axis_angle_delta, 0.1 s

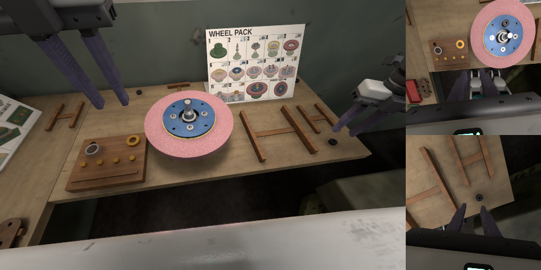R 397 -512 95, -1 1 -100, -45 -89 0, 40. L 375 146 299, 1 0 -100, 12 -99 0, 35. Base. Head -5 54. Camera 142 -7 481, 58 -6 -81, -9 -100 0

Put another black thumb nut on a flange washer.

right position: 0.4 -2.0 -3.1; rotation: -0.62 -0.78 -0.02 0.6
left position: -3.9 3.4 0.4; rotation: 0.26 0.96 0.07 0.8
head: -0.1 0.0
